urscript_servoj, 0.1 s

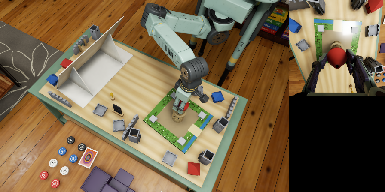R joints 46 112 -73 103 -64 100 -27, 669 88 175, 0 0 -100, 100 0 0, 54. Torso joints 598. Base. Camera 1086 207 985, -38 -29 -88, -61 79 0
servoj([0.7949, 1.9591, -1.2772, 1.7975, -1.1234, 1.7449, -0.4686])
rq_move(141)
set_torso([0.598])
set_base([0.000, 0.000, 0.0000])

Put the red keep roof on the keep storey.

servoj([0.7953, 1.9532, -1.2832, 1.8074, -1.1292, 1.7371, -0.4636])
rq_move(161)
